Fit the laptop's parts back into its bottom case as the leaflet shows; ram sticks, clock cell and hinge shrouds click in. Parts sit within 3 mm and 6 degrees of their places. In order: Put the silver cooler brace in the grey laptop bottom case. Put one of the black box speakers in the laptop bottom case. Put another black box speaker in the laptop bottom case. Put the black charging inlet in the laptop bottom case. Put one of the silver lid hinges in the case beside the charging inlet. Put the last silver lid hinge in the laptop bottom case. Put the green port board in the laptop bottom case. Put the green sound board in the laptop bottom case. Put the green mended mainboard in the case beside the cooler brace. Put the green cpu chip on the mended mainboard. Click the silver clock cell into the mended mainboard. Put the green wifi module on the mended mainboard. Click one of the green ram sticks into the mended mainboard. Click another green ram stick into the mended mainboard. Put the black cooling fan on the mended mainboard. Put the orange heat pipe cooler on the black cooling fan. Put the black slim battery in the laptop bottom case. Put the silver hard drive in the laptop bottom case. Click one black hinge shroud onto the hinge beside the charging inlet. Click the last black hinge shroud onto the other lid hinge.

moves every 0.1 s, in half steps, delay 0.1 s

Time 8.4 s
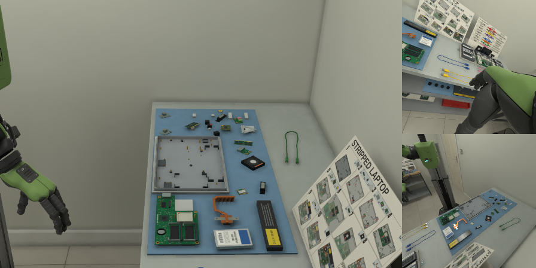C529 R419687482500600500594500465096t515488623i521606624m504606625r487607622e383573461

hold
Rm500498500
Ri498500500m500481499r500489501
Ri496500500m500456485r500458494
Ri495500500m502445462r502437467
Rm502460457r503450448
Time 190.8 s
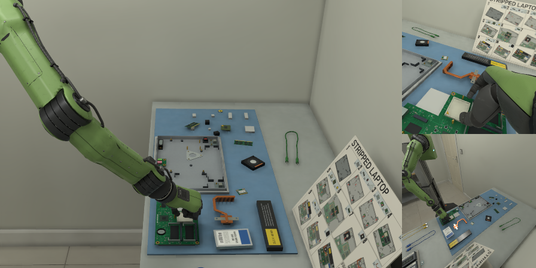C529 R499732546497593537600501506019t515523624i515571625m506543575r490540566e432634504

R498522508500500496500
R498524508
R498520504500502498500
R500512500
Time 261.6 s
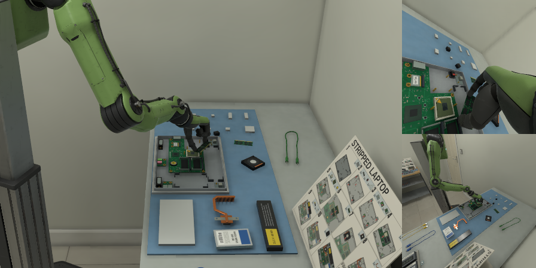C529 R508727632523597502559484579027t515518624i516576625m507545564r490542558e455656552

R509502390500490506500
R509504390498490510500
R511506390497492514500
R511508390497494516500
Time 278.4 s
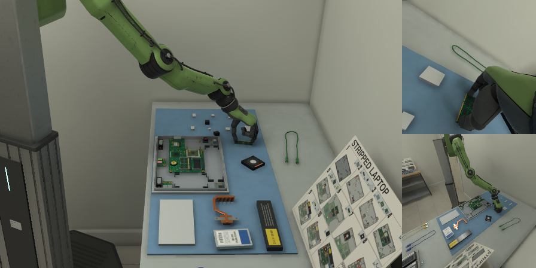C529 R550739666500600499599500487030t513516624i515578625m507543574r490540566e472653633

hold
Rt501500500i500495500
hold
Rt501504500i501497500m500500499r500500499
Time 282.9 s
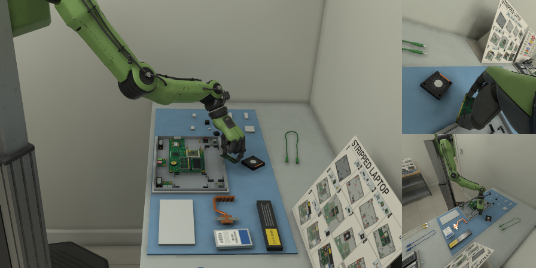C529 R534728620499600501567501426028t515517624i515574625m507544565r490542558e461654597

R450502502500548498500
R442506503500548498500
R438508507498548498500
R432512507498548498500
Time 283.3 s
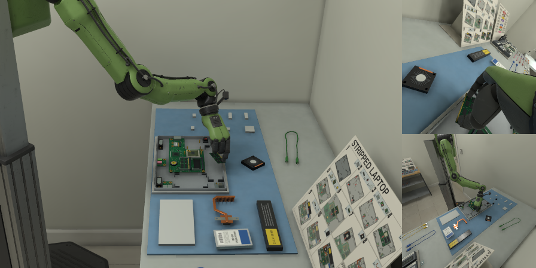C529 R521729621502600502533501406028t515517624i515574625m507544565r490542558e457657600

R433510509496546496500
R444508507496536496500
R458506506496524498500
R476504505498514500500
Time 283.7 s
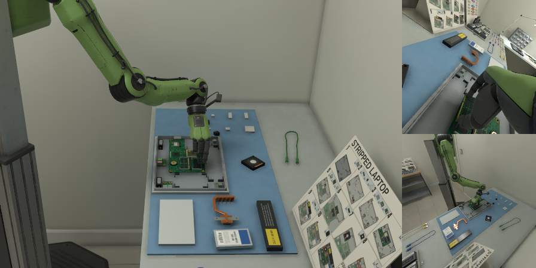C529 R511730622505600499509498400028t515517624i515574625m507544565r490542558e453659602

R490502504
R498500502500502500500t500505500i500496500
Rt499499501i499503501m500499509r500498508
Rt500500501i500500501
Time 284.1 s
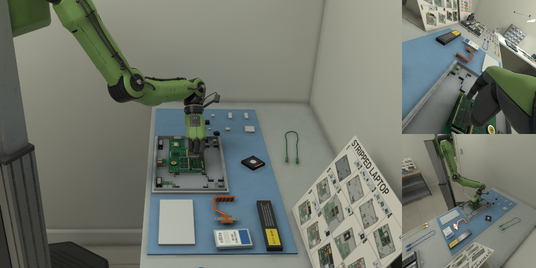C529 R508731622505600498504498400014t515526623i516566625m507544565r490542558e452660603

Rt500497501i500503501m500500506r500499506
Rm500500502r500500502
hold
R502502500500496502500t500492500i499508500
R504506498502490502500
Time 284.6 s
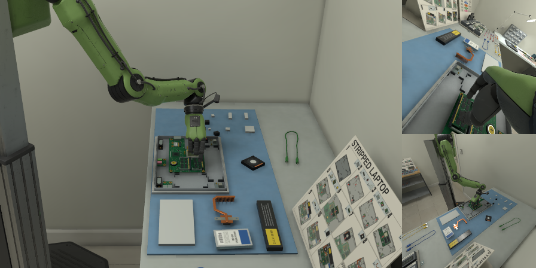C529 R508731622505600498505498400020t515522625i515571626m507543574r490540566e452660603

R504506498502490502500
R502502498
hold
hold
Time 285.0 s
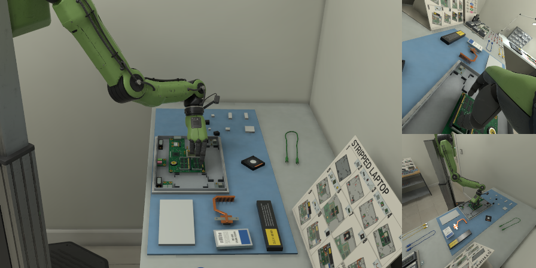C529 R509732622504600499510499400029t515516624i515577626m507543574r490540566e452660602

R500510500500500502500
R500518500502500504500
R500520502
R500516502502500502500
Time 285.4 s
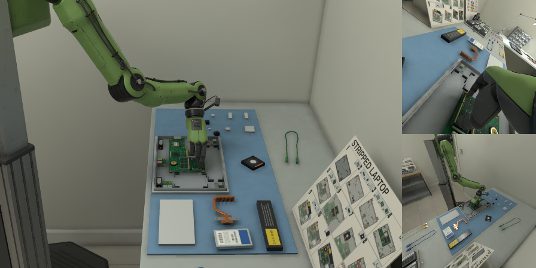C529 R509734622502600499510499400029t515516624i515577626m507543574r490540566e452660603

R500508500500500502500
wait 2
Rt500505500
hold
Rt500505500
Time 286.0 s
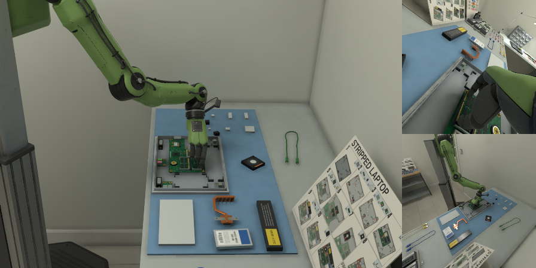C529 R509735623501600500509500400029t515517624i514579626m507543574r490540566e453660605

Rt501505500
hold
Ri501499500
Ri501496499
Rt501508499i501491499m500500498r500500498
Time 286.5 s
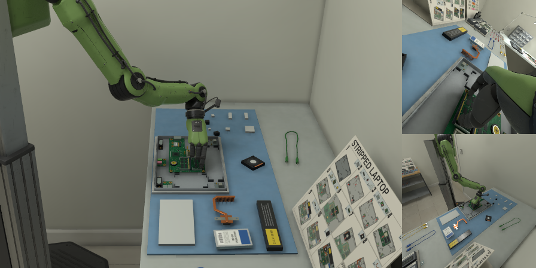C529 R509735623501600500510500400028t515518625i515580626m507543574r490540566e453660605

Rm500500497r500500497
R500498494m500500497
R500490496498500498500m500500497r500500497
R500480496498500496500m500500497r500500497
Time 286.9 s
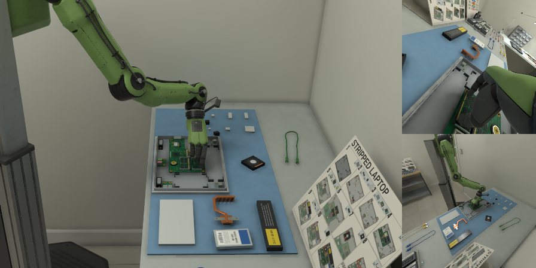C529 R509735622501600500510500400027t515519625i515579626m507543571r490540563e453660604

R498474498498500496500
R498482498m500500497r500500497
R498492500500500498500
hold
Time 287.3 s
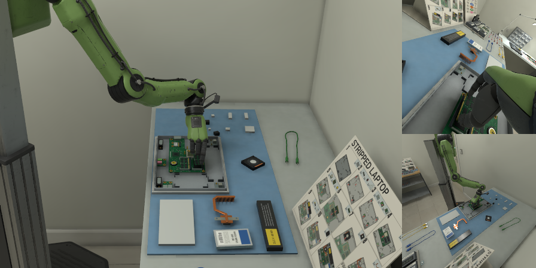C529 R509731622504600499510499400027t515519625i515579626m507543568r490540560e452660602

Rm500501498r500501499
R500502500
R498506504500504502500
R494512508500508502500r499502499
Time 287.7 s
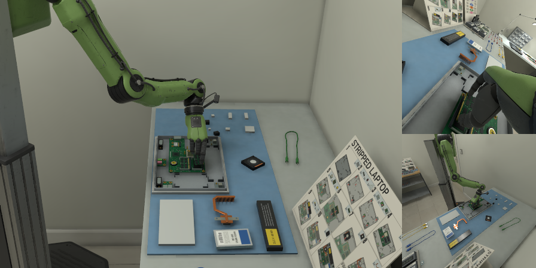C529 R509731622504600499509499400028t515519625i515579626m507544565r490541558e452660602

R494516506500508502500
R498516504500504502500
R500514502500502502500
R500512500
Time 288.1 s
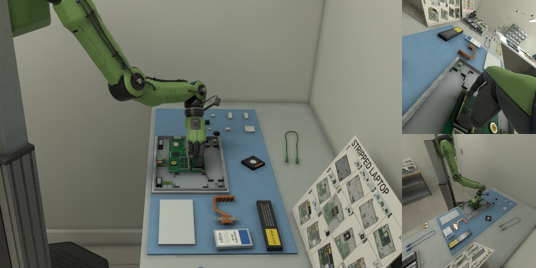C529 R508734623502600499505499400028t515519625i515579626m507544565r489543557e452660605

R500506500500500500500
hold
hold
hold
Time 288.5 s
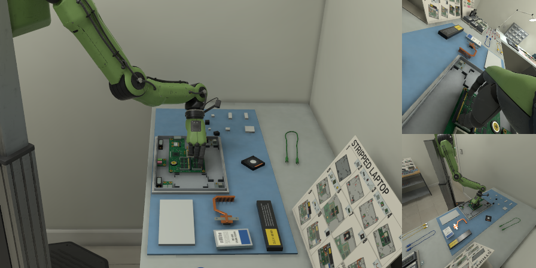C529 R508736623502600499505499400028t515519625i515579626m507544565r489543557e453660606

Rt501506499i501493499r500500501
R500502500500500500500t500502499i500496499m500500504r501498504
Rt500498500i500499500m500499507r500499505
Rt500496500i501500500m500499508r500499506
R498498498i500502500m499500506r500499505
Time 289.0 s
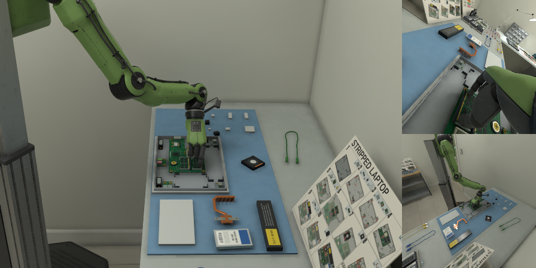C529 R508736623502600500505500400026t515519624i515577625m507543570r490541561e453660606

R498494498t500495500i500502500r500499504
R500492500t500496500
R500490500500500498500t500499500r500500501
R500490500
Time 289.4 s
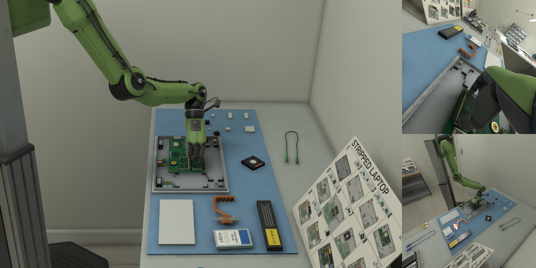C529 R508735623502600499505499400033t515514624i515579625m506544574r490540566e452660605

hold
Ri500499500
hold
hold
Rt500509500i500492500
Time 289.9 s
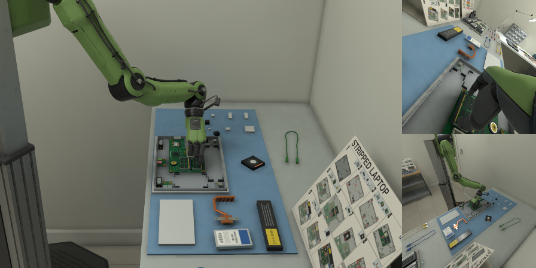C529 R508734623503600499505499400032t515514624i515579625m506544574r490540566e452660605

Rt500503500i500498500
Rt501507499i501493499m501500497r500500498
Rt500504500i500495500m501500500r501500500
Ri500496500m500500501r500500501
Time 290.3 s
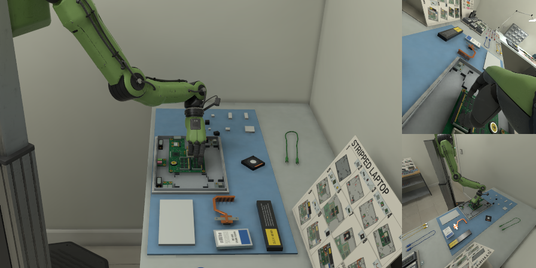C529 R508734623503600499505499400021t515522624i516571625m507544573r490540565e452660605

Rt500503500i500497500r500500501
Rt500501500i500499500
Rt500505499i500494499m500500498r500500498
Rt500501500i499500500m500500499r500500499
Rt500505499i500496499m500500499r500500499
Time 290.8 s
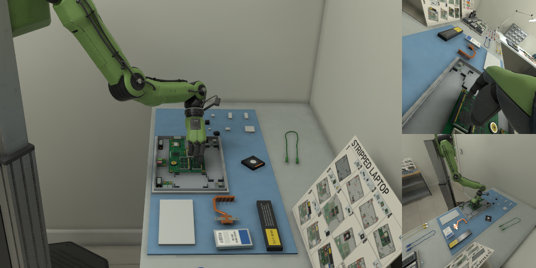C529 R508734623503600499505499400015t515526624i516567625m506543573r490540565e452660605

Rt500499500i500501500m500500501r500500501
Rt500504499i500496499m500500499r500500499
Rt500498501i500502501m500500501r500500501
Rt500502500i500499500r500500501
R496500500t500505499i500496499m500500498r500500498
R492502500t500498500i500501500m500500501r500500501
R488506499r500500501
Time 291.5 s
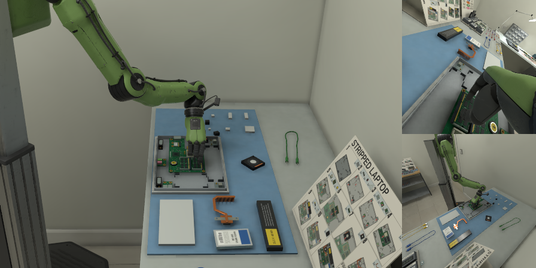C529 R507734623503600499505499400009t515530623i516565624m506543572r490540565e452661604

R488508497
R492512500500500502500i499501501
R496514500
R500514502502500502500
